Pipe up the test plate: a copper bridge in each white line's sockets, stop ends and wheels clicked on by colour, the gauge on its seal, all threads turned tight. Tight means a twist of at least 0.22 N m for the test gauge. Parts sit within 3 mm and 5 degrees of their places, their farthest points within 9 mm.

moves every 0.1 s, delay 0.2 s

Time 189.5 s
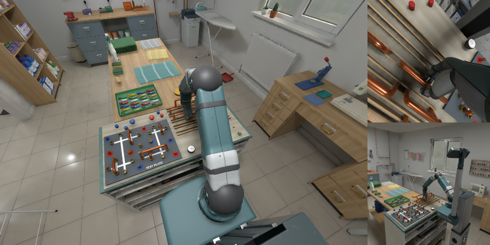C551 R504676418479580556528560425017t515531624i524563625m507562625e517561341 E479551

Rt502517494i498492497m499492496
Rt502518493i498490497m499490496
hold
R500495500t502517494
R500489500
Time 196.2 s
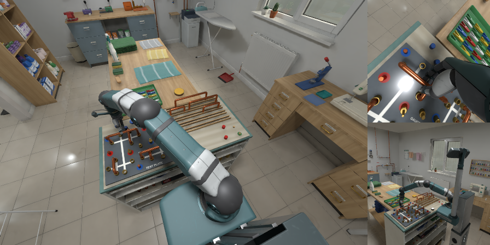C551 R407670372520579442475561575011t515533624i524559625m507560625e470580327 E479551

R501501500
hold
hold
hold
R500501499
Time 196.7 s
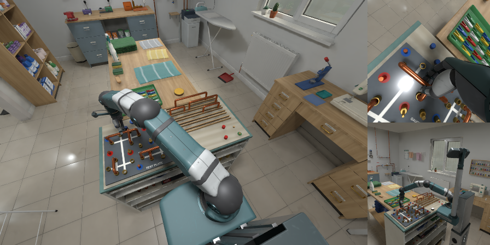C551 R407670372520579442475561575011t515533624i524559625m507559625e470580327 E479551

R500503499
R501503500
R501503501
R500503501
R500503501
R499502500
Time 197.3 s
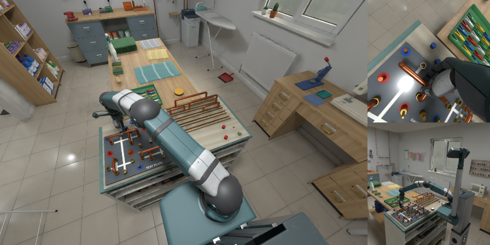C551 R407672372520579442475561575011t515533624i524559625m507559625e470580327 E479551

R499502499
R500502499
R501502499
R501502500
hold
